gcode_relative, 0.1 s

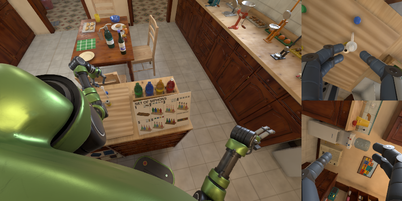R 514 -435 300, 64 -73 -24, 42 7 90, 80, tips 0 -49 146, 12 48 147, -12 48 147. L 457 665 217, -4 2 -100, 90 -43 -4, 30, tips 0 24 146, 12 -23 146, -12 -23 147. Base. Camera 95 34 934, 47 24 -85, 45 -89 0

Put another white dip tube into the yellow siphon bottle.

T1 G91 G1 X0.0 Y0.0 Z0.0 A0.0 B0.0 C0.0 S79.7
T2 G91 G1 X0.0 Y0.0 Z0.0 A0.0 B0.0 C0.0 S30.8
